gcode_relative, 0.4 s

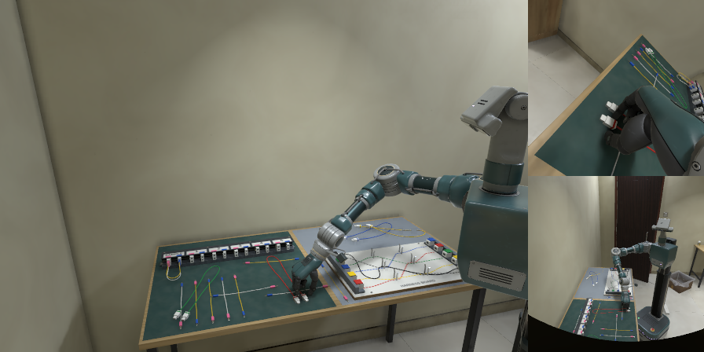R 539 60 17, 0 0 -100, 58 81 0, 13, tips 15 27 124, 15 66 125, 7 44 74, -10 40 66, -21 39 60. Base. Camera 89 929 745, 55 -78 -29, -82 -57 -2

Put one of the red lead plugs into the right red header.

G91 G1 X-0.2 Y0.1 Z-1.1 A0.0 B0.0 C0.0 S11.7
M100 (thumb) -0.4 2.4 -0.4
M100 (index) 0.1 -2.6 -0.5
